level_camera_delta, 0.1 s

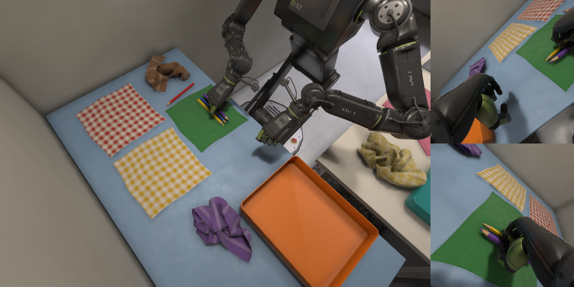R 58 817 582, 0 100 -1, -77 -1 -64, 1, tips 18 35 106, 19 56 108, 7 45 63, -10 43 56, -22 42 51. L 232 748 421, 0 100 1, 84 0 54, 12, tips 18 -28 107, 18 -66 108, 6 -44 74, -10 -40 66, -22 -40 59. Base. Camera 830, 5 88 46, 100 -5 0

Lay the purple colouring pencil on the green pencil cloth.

R500500500500501500499t499500500i500500500m500499500r500500500l500500500 L500500500500500500501t500500500i500500500m500500500r500500500l500500499 B500500500
